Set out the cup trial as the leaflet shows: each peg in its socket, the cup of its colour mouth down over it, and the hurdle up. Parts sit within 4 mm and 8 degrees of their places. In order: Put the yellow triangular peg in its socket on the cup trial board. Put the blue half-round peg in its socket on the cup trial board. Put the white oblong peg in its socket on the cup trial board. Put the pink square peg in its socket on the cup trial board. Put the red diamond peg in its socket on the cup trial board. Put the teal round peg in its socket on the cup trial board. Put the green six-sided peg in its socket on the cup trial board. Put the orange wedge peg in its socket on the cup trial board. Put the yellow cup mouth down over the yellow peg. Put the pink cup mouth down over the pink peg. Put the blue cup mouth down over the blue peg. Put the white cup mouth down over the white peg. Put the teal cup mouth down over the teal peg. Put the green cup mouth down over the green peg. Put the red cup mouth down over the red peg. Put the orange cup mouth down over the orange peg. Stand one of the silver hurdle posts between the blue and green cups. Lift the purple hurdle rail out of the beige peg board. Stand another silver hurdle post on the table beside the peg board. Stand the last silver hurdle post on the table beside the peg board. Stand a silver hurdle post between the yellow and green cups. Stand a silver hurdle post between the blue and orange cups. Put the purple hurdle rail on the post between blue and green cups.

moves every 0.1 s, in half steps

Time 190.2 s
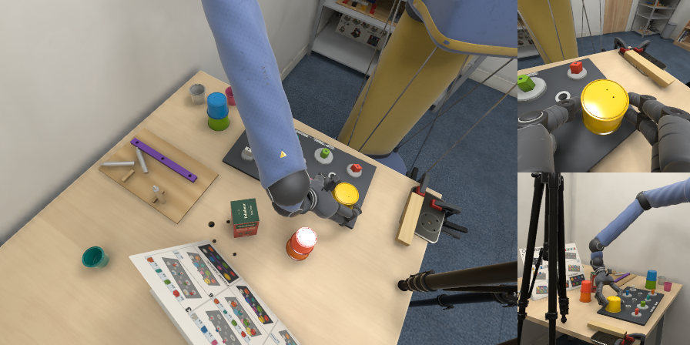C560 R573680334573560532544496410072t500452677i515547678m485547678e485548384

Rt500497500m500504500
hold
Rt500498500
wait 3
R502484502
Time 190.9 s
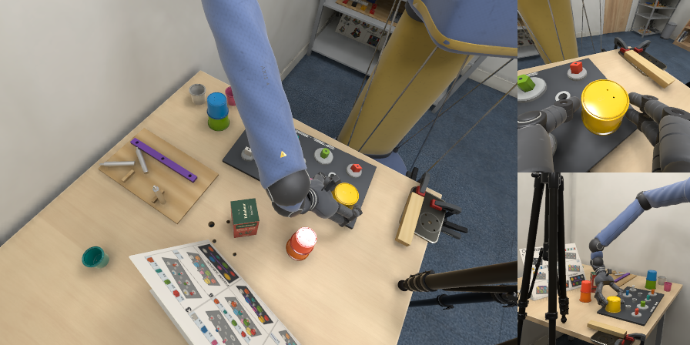C560 R573680334573560532544496410078t500449677i515549678m485550678e485548384

R502464502
R500434504
R498414512500500502500t500504500i500496500m500496500
R487426542494506512500t500503500i500498500m500498500
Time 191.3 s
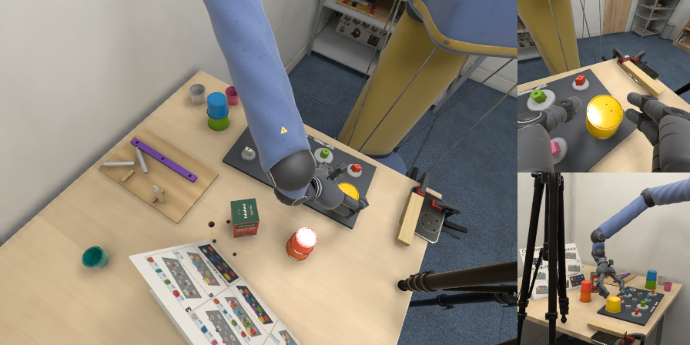C560 R572666336572563531543496410075t500450677i515548678m485548678e482543391

R473452573490510522500t500501500i500499500m500499500
R466472593489512528500t500501500i500499500m500499500
R464484599489514530500t500505500i500496500m500496500
R462492599489516532500t500501500i500499500m500499500
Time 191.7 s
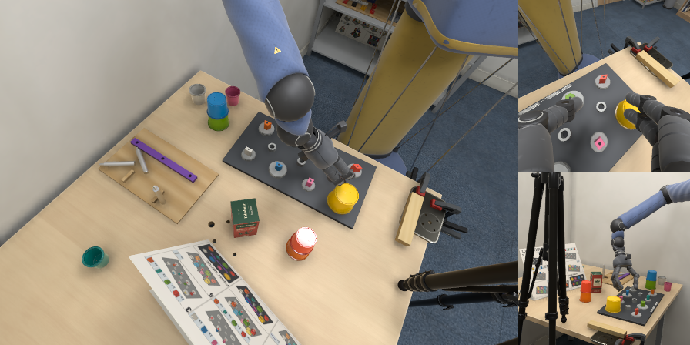C560 R564661356558579517534495406070t500453677i515546678m485546678e475536422

R460494603489516534500t500505500i500496500m500496500
R456496607489516536500t500501500i500499500m500499500e505482650
R450498607491516540500t500501500e515484646
R444498605493518542500t500499500e521482638
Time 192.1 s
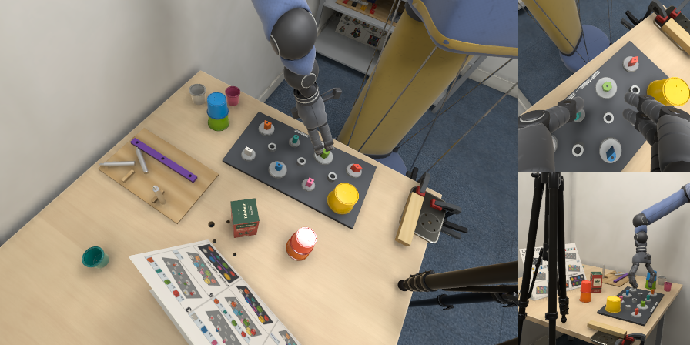C560 R552661379535594504522495403067t500455677i515544678m485545678e476531455

R440498601493518542500e527476628
R436500601495518542500t500499500e530476617
R432500593497518542500e530476597
R424500590499518544500e530472581
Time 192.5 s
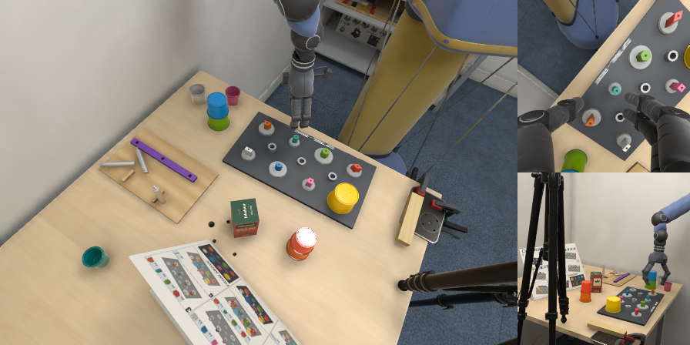C560 R536661400503600496509496400068t500454677i515544678m485545678e482526482

R420502586501518544500e523474560
R418502580503520544500e519478542
R411502574505520544500e515484528
R409504570505518542500
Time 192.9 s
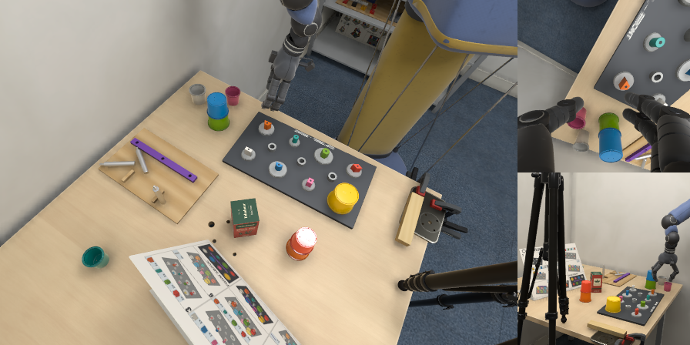C560 R516662417472596500495498400068t500454677i515544678m485545678e488521494

R405506568507520542500
R405510564509520542500e479498454
R411514556509518540500e473512439
R423518550509514534500e464512417
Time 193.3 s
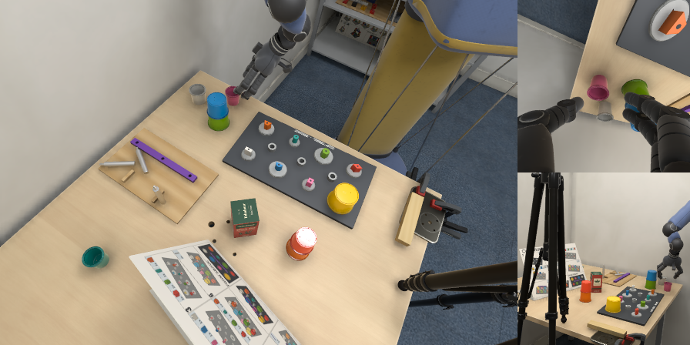C560 R495664431447584510481499402068t500454677i515544678m485545678e486519489

R445524535509510526500e462508395
R468526521506508516500e468508403
R486522508504504508500e479510434
R498516502
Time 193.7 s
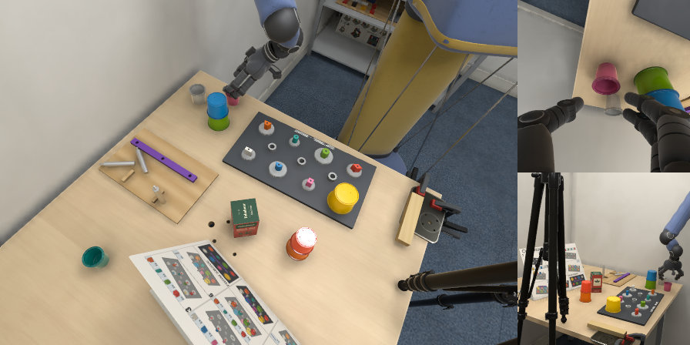C560 R488669436439578514477500403068t500454677i515544678m485545678e480520473

hold
R502500500
R502498500
hold
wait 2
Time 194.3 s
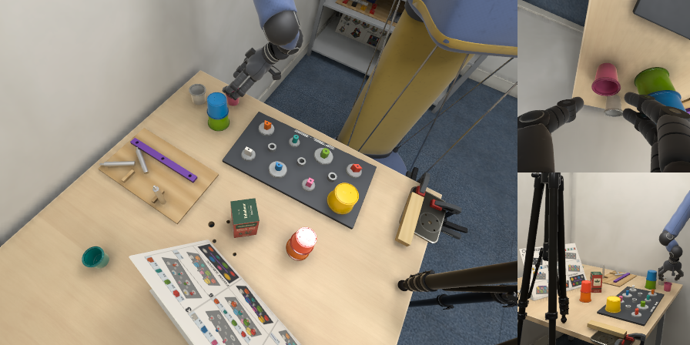C560 R488670436439578515477500403068t500454677i515544678m485545678e479521471

hold
R506498496
hold
hold
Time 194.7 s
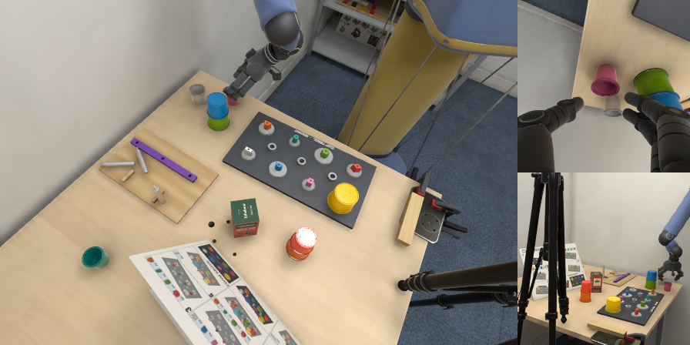C560 R488670435439578515477500403068t500454677i515544678m485545678e479522470

R502508498
R504522498e489506464
R504534498e485508442
R504542496t500504500i500496500m500496500e485514440
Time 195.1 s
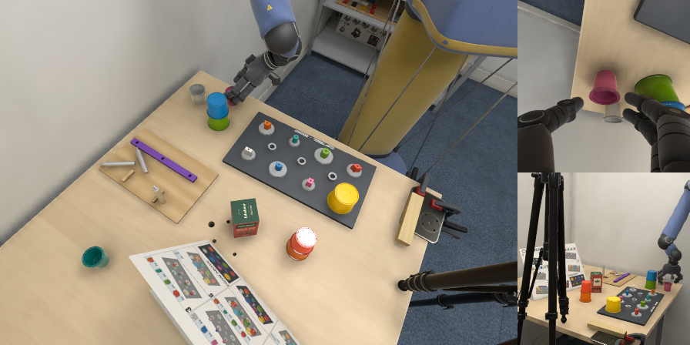C560 R488676435439578515477500403068t500454677i515544678m485545678e477523462

R504542498t500505500i500495500m500495500e489518452
R504534500t500505500i500495500m500495500e491516462
R504522500t500505500i500495500m500495500e494510476
R504512500t500505500i500495500m500495500e496502484
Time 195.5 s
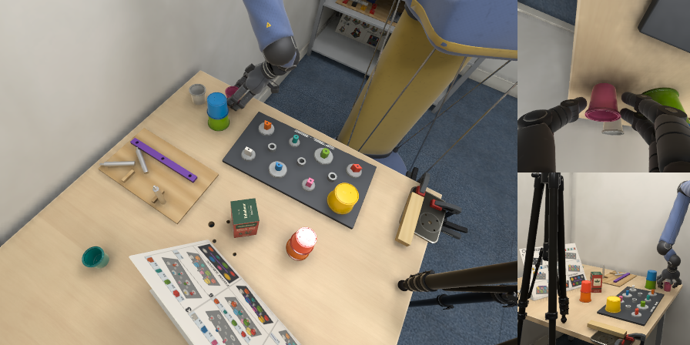C560 R488684435439578515477501403056t500460677i515538678m485539678e475527452

Rt500505500i500495500m500495500e500502494
Rt500505500i500495500m500495500
R504498500t500505500i500495500m500495500
Rt500505500i500495500m500495500
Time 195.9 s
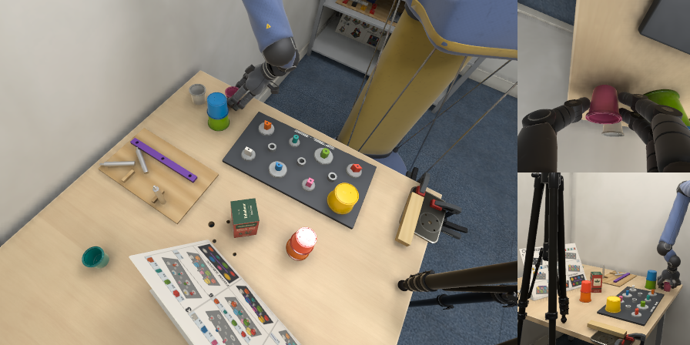C560 R488684435439578515477500403044t500466677i515533678m485533678e475528451

Rt500505500i500495500m500495500
Rt500501500i500499500m500499500
Rt500504499i500497499m500498499
Rt500507498i500495499m500495499
Rt500510497i500493498m500493498
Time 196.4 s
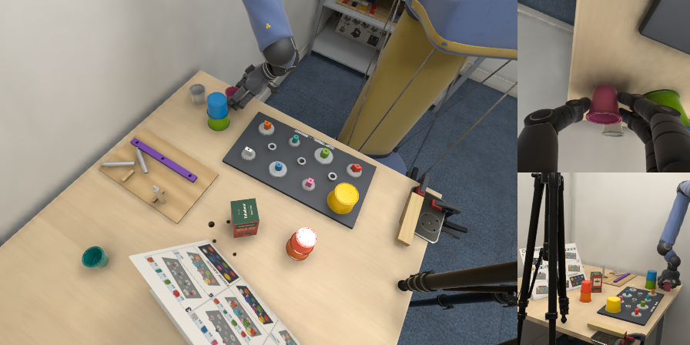C560 R488684435439578515477500403041t500468677i515531678m485532678e475527451

hold
R504496500i500492498m500492498
R504486500
R504470498t500509498
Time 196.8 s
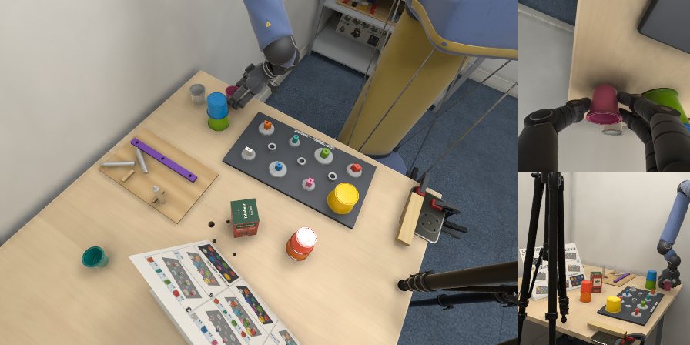C560 R488682435439578515477500403040t500469676i515530678m485531678e475527451

R512440490500498498500
R526416475498496494500
R547416455498490486500
R565430433496484480500e517462564
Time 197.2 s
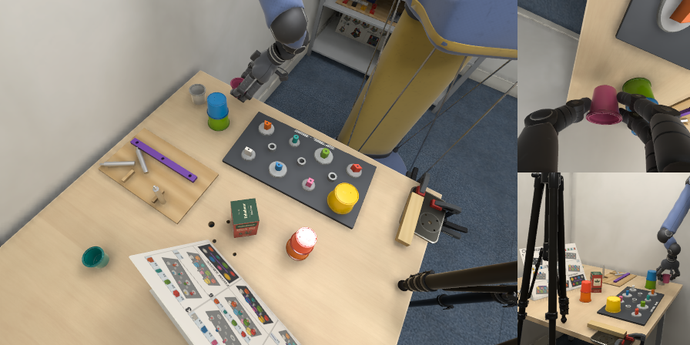C560 R496666427445583510483500402040t500469676i515530678m485531678e478517462

R576450416496480476500
R580472410497478472500
R582486406497478470500
R584492404497478470500
